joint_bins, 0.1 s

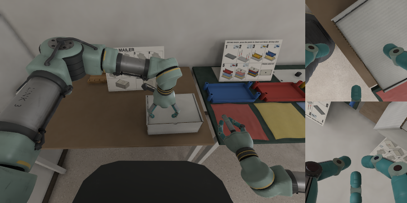R joints 39 73 -102 138 -25 -90 47, 413 -320 223, 98 1 -21, -2 100 -3, 20, tips 0 -18 146, 16 9 146, -16 9 147. L joints 92 6 -103 97 -122 92 65, 464 -48 228, 10 0 -99, 99 1 10, 90, tips 0 53 146, 46 -26 146, -46 -26 147. Torso joints 493. Base. Head 0 50. Camera 103 -4 724, 64 0 -77, 0 -100 0

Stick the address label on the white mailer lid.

128 127 128 128 130 127 127 36 128 128 128 128 128 128 128 128 128 128 129 128 128 128 127 127 161 128 128 128 128 128 128 128 128 128 128 130 136 128 128 128
